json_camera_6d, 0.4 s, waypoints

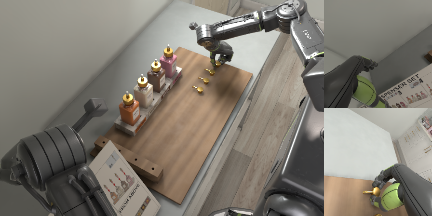R 242 -198 1292, 1 62 78, 85 -42 33, 20, tips 15 28 125, 24 62 125, 6 64 126, -10 40 66, -21 39 59. L -212 129 551, 1 62 78, 86 39 -32, 96, tips 15 12 123, 21 -106 124, 4 -106 125, -13 -107 122, -28 -104 102. Base. Camera 920, -1 -63 -78
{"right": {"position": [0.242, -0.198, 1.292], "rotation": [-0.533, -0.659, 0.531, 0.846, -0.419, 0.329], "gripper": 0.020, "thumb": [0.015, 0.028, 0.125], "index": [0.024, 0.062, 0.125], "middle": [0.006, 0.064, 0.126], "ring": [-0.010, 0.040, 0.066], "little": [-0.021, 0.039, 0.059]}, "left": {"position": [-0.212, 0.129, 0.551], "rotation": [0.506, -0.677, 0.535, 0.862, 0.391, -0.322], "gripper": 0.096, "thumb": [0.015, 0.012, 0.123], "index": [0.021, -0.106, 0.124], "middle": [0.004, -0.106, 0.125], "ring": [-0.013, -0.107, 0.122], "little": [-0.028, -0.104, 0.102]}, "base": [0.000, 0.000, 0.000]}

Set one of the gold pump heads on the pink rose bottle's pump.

{"right": {"position": [0.242, -0.207, 1.281], "rotation": [-0.533, -0.659, 0.531, 0.846, -0.419, 0.329], "gripper": 0.004, "thumb": [0.016, 0.037, 0.123], "index": [0.023, 0.058, 0.124], "middle": [0.007, 0.059, 0.124], "ring": [-0.010, 0.040, 0.061], "little": [-0.020, 0.039, 0.056]}, "left": {"position": [-0.212, 0.129, 0.551], "rotation": [0.506, -0.677, 0.534, 0.862, 0.391, -0.322], "gripper": 0.096, "thumb": [0.015, 0.012, 0.123], "index": [0.021, -0.106, 0.124], "middle": [0.004, -0.106, 0.125], "ring": [-0.013, -0.107, 0.122], "little": [-0.028, -0.104, 0.102]}, "base": [0.000, 0.000, 0.000]}
